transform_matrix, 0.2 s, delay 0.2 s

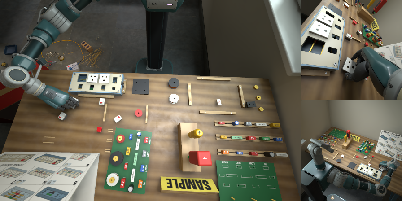R 529 -397 27, 0 0 -100, 34 94 0, 34, tips 15 14 125, 14 82 126, 7 44 74, -10 40 66, -21 39 59. Base. Camera 719 0 667, -33 -1 -95, -6 100 1
matrix: -0.941 0.338 0.003 0.529 0.338 0.941 0.001 -0.397 -0.003 0.002 -1.000 0.027; gripper: 0.034; thumb: 0.015 0.014 0.125; index: 0.014 0.082 0.126; middle: 0.007 0.044 0.074; ring: -0.010 0.040 0.066; little: -0.021 0.039 0.059
base: 0.000 0.000 0.000

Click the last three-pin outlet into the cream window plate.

matrix: -0.941 0.338 0.003 0.529 0.338 0.941 0.001 -0.398 -0.003 0.002 -1.000 0.027; gripper: 0.026; thumb: 0.015 0.019 0.125; index: 0.015 0.074 0.126; ring: -0.010 0.041 0.066; little: -0.021 0.040 0.058
